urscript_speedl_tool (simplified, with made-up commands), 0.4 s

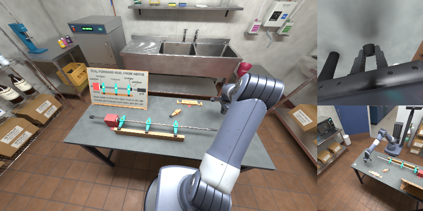R 485 616 494, 28 96 2, -6 0 100, 24. Base. Head 8 48. Camera 1526, 0 74 67, 100 0 0

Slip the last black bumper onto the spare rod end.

speedl(in_tool([0.075, -0.173, -0.049, 0.00, 1.13, 0.19]), a=5)
rq_move(254)
set_base([0.000, 0.000, 0.000])
set_head([0.00, 0.00])
